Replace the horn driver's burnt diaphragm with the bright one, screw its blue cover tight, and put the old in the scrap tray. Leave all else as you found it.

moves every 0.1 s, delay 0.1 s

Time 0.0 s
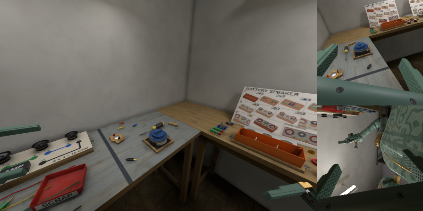C520 R556562264401508489513525404110e621592208 L420545299587507549542541419110e372584214

hold
R500498499 L500498499
R500495499e501494499 L500494499e501499502
R500490499e501487498 L500489498e501496503
R500485498501500500500e500482498 L499485498501500500500e501491502
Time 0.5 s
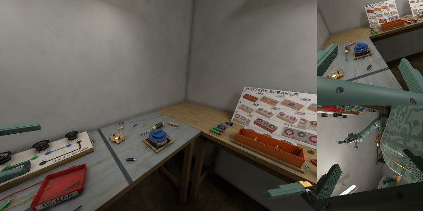C520 R556562265401508489513525404110e621592209 L420545299587506549542541419110e373585215

R499481499e500479498 L499482498e500486501
R499478499e500476499 L500478499e498482502
R500474499e500475500 L500474499e497479503
R500474499e500475500 L500473499e497478503
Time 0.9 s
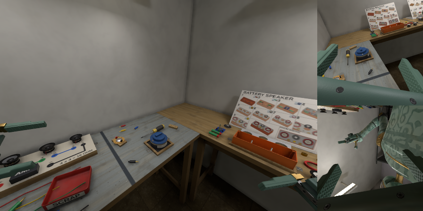C520 R557561270401508489513525404110e622591213 L421544304587506548542542419110e373586221

R500477499e499476499 L500477500e498479501
R500478500e499477499 L500478500e498480500
R500480500e499478499 L500480500e498480499
R500481500e498479498 L499481499e499481499
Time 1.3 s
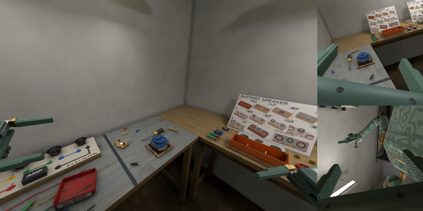C520 R558561274401508489513525404110e623590217 L422544308587506548542542419110e373586227

R500480499e498478498 L499480499e499480499
R500479499e499477498 L500478499e498479499
R500480500e499477499 L500480500e498479499
R500480500e499477499 L500481500e499480499
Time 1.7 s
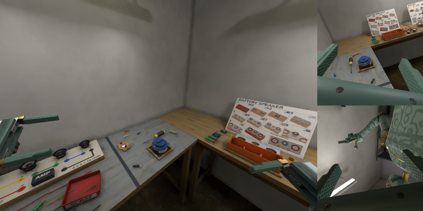C520 R558561279401508489513525404110e623589221 L423544313587506548542542419110e373587231

R500480500e498478499 L500480500e499480499
R500480499e498478499 L500479500e499479499
R500479499e499477499 L500479500e498478499
R500480500e499477499 L500480500e499479499
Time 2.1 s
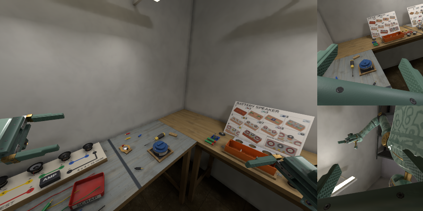C520 R559561282401508489513525404110e623590224 L424544316587506548542542419110e373588234

R500479500e499477499 L500479500e499479499
R500479500e499477499 L500479500e499479499
R500481500e499478499 L500481499e499480498
R500481500e498478499 L500481500e499480499
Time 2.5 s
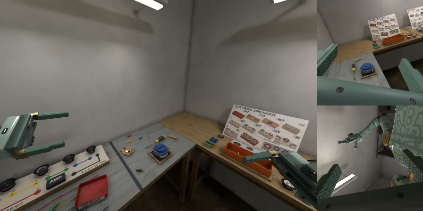C520 R560562286401508489513525404110e623588227 L425545320587506548542542419110e373586238

R500479500e498477499 L500480500e499479499
R500479500e499476499 L500478500e499478499
R500479500e499477499 L500478500e499478500
R500480500e499477499 L500480500e499479499
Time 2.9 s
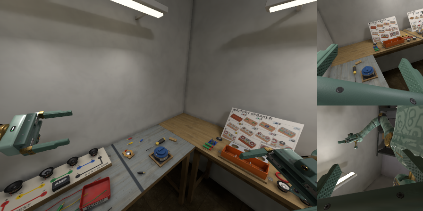C520 R561562289401507489513525404110e623588230 L425545323587506548542542419110e373587241

R500480500e499477499 L500480500e499479499
R500482500e499478499 L500482500e500480499
R500485500e499478498 L500485500e501482498
R500489500499500500500e499483498 L500490500499499500500e502487498
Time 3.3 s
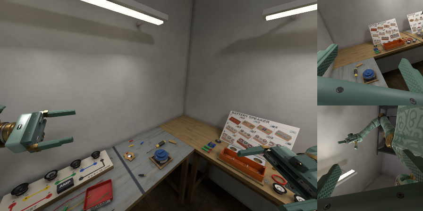C520 R561563292401507489513525404110e624587232 L426546326587506548542542419110e374587243

R500494500e500490499 L500494501e501492499
Le500497501
hold
hold
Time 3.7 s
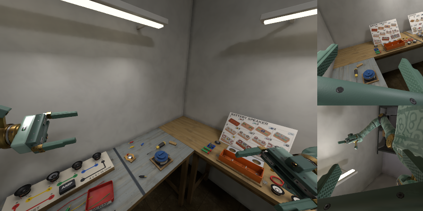C520 R561565293401507489513524404110e624586232 L426548328587507549542541419110e374587243

hold
hold
hold
R500499500 B502498502
B505496505
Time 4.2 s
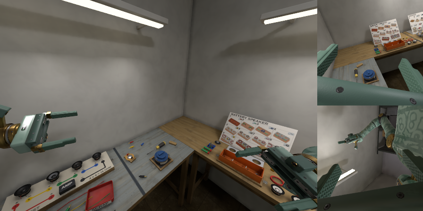C520 R561564293401507489513524404110e624586233 L426548328587507549542541419110e375587244

B508494508
B511492510
B514490512
B516488515
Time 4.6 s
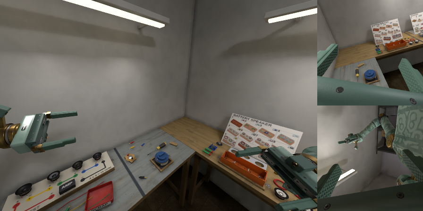C520 R561564293401507489513524404110e624586234 L426548328587506549542541419110e375587244

B519486518
B521484520
B523483522
B526482524
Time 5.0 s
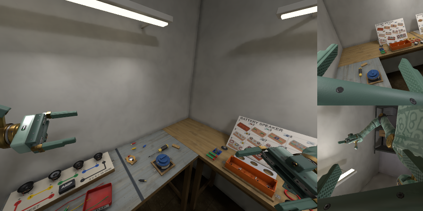C520 R561564293401507489513524404110e625586235 L426548328587507549542541419110e375587243

B528480526
L500500501 B529479527
B531478529
B532477530
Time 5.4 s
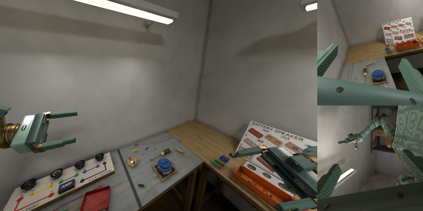C520 R561564293401507489513524404110e625586236 L426548328587506549542541419110e376587244

B533477530
B533476531
B534475532
B535475533
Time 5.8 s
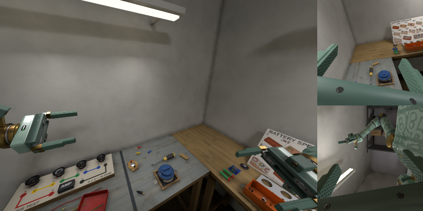C520 R561564293401507489513524404110e624586233 L426548328587506549542541419110e374587243

B535476532
B534476532
B533476531
B532477530
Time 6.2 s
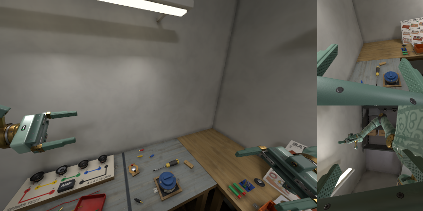C520 R561564293401507489513524404110e625586235 L426548328587507549542541419110e376587243

B531477529
B530478528
B528480526
B527481524
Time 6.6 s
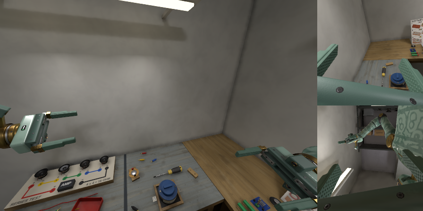C520 R561564293401507489513524404110e623586233 L426547328587507549542541419110e374587243

B525482523
B522484522
B520486519
B518487516
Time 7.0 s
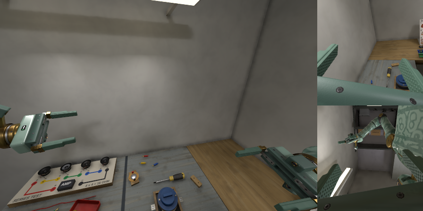C520 R561564293401507489513524404110e623586232 L426548328587507549542541419110e374587243

B515489514
B512491512
B509493509
B506495506
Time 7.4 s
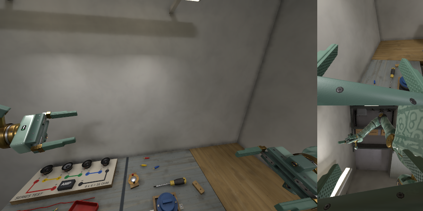C520 R561564293401507489513524404110e623586232 L426548328587507549542541419110e374587243

B504497503
hold
hold
hold
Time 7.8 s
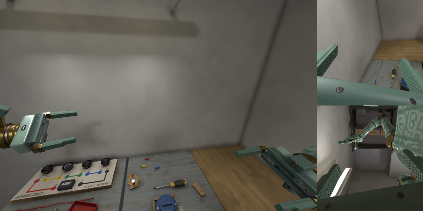C520 R561564293401507489513524404110e623586233 L426547328587507549542541419110e374587243

hold
L501499500499500499500
L502499500498501497500
L504498500496502493500
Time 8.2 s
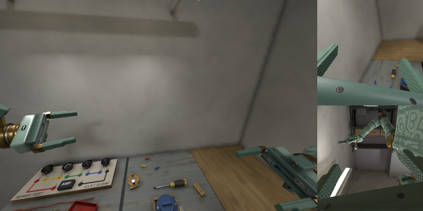C520 R561564293401507489513524404110e624586233 L426547328587506549543540419110e374587244

L506496501494503488500
L507494502491504485500e504506504
L509493503488506481500e505506505
L510492504485507477500e507508507
